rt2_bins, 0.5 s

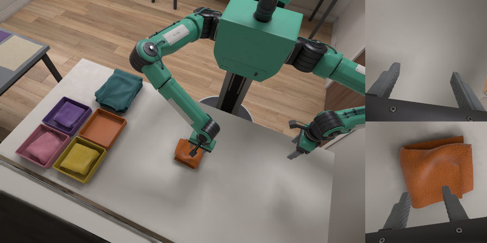R 555 -54 85, 0 -12 -99, -2 -99 12, 49. L 435 327 204, 8 -10 -99, -99 9 -9, 79. Base. Camera 973 9 1049, -47 -17 -86, -40 92 4

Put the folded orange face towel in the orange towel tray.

0 130 141 107 112 128 127 141 128 128 128 128 128 128 71 128 128 128
